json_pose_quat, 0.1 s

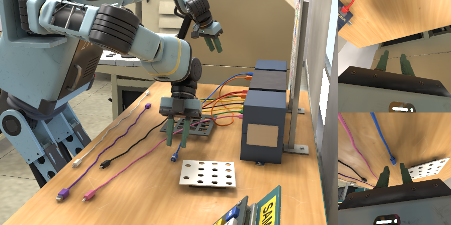R 460 -275 46, 0 -50 -87, 100 -1 0, 30. L 449 416 176, 29 42 -86, -82 57 0, 33. Base. Camera 733 -1383 528, -24 91 -33, 97 26 0
{"right": {"position": [0.460, -0.275, 0.046], "rotation": [0.184, 0.686, 0.679, -0.183], "gripper": 0.030}, "left": {"position": [0.449, 0.416, 0.176], "rotation": [0.235, -0.449, 0.853, 0.123], "gripper": 0.033}, "base": [0.000, 0.000, 0.000]}

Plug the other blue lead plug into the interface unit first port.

{"right": {"position": [0.459, -0.281, 0.026], "rotation": [0.186, 0.681, 0.685, -0.181], "gripper": 0.028}, "left": {"position": [0.449, 0.415, 0.176], "rotation": [0.235, -0.449, 0.854, 0.123]}, "base": [0.000, 0.000, -0.001]}
